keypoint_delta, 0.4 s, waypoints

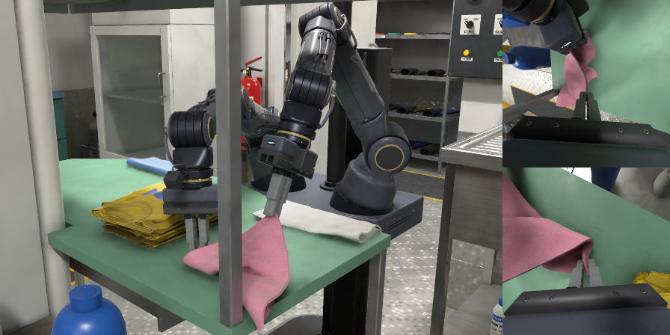R -97 392 882, 5 99 -15, -98 8 20, 9. L 37 301 850, -29 90 -32, 62 43 66, 3. Base. Camera 1267, 0 26 97, 100 0 0

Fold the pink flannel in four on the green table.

R500504501494500501504500499 L500500500497498497503502503 B500500500
